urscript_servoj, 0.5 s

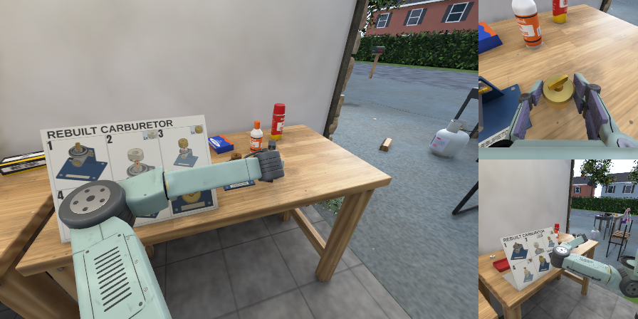R joints -26 100 85 117 129 65 -71, 752 -350 50, 69 -45 -57, -55 -84 0, 53. Torso joints 548. Base. Head -21 31. Camera 240 -32 450, 80 -30 -52, -35 -94 0
servoj([-0.4474, 1.7512, 1.4783, 2.0423, 2.2557, 1.1289, -1.2332])
rq_move(142)
set_torso([0.548])
set_base([0.000, 0.000, 0.0000])
set_head([-0.3597, 0.5485])

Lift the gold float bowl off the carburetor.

servoj([-0.4373, 1.7277, 1.5136, 2.0467, 2.2988, 1.1132, -1.2476])
rq_move(161)
